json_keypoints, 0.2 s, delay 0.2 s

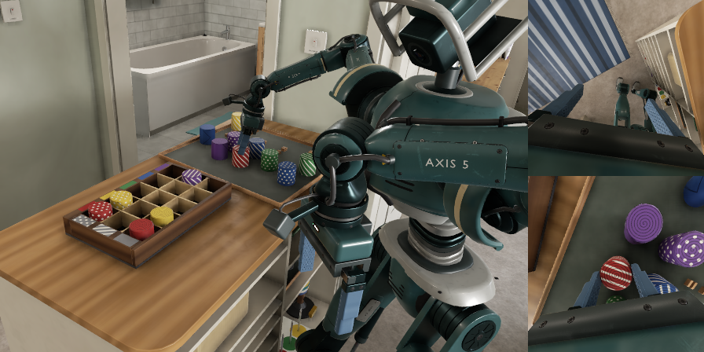R 241 -608 71, 24 -5 -97, -22 -97 0, 54. L 370 259 252, 0 0 -100, 0 -100 0, 110. Base. Camera 609 661 659, -30 -84 -46, -95 31 6
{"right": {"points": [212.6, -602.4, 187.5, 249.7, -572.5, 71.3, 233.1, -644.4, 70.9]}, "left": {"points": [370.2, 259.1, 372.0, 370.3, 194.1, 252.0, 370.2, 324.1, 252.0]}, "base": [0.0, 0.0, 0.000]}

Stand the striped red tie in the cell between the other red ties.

{"right": {"points": [218.4, -596.8, 251.9, 255.0, -569.9, 135.7, 239.7, -636.0, 135.5]}, "left": {"points": [370.1, 259.2, 372.0, 370.2, 194.2, 252.0, 370.1, 324.2, 252.0]}, "base": [0.0, 0.1, 0.000]}
